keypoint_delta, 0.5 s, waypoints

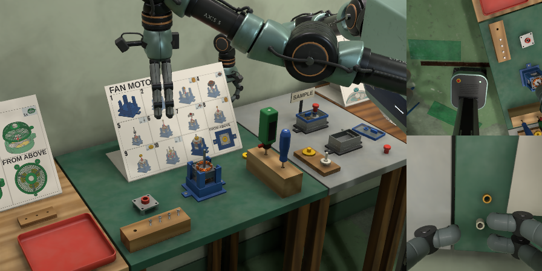R 99 883 1800, 5 100 -4, -79 2 -61, 24, tips 0 -21 130, 12 20 131, -12 20 131. L -86 492 1039, -1 100 1, -20 -1 98, 126, tips 0 75 145, 12 -74 147, -12 -74 147. Base. Camera 964, 1 49 87, 100 -1 0

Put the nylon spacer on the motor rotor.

R487495504493502511484501508t500500500i500500500m500500500 L500500500 B500500500
